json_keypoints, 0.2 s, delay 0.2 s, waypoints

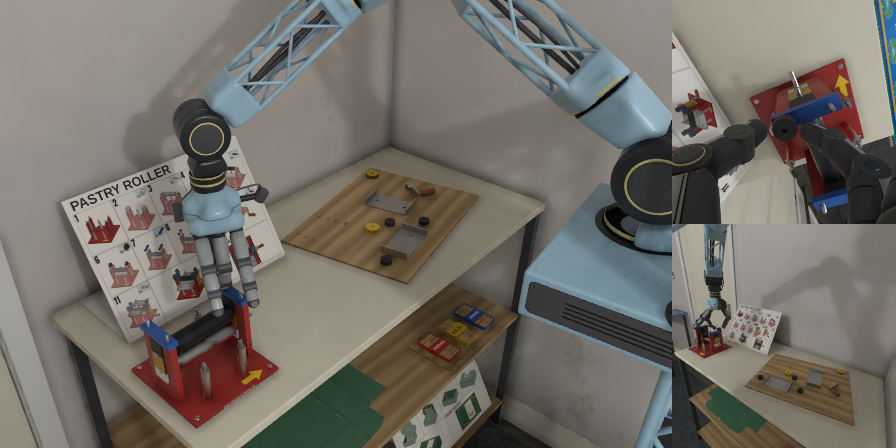R 677 378 1025, 0 -1 -100, -85 53 0, 33, tips 0 -29 176, 30 125 157, 0 27 178, -30 124 157. Camera -66 1014 1707, 51 -68 -52, -80 -60 -1
{"arm": {"points": [677.7, 379.1, 1144.6, 699.7, 364.5, 1024.6, 654.8, 392.4, 1024.6], "thumb": [0.0, -29.4, 175.7], "index": [30.3, 124.6, 157.2], "middle": [0.0, 26.8, 178.1], "ring": [-30.3, 124.3, 157.0]}}

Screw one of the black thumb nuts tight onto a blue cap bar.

{"arm": {"points": [678.0, 378.8, 1143.7, 702.7, 375.1, 1023.5, 651.5, 382.3, 1023.9], "thumb": [0.0, -29.8, 175.6], "index": [30.3, 124.0, 157.2], "middle": [0.0, 26.9, 178.0], "ring": [-30.3, 124.2, 157.0]}}
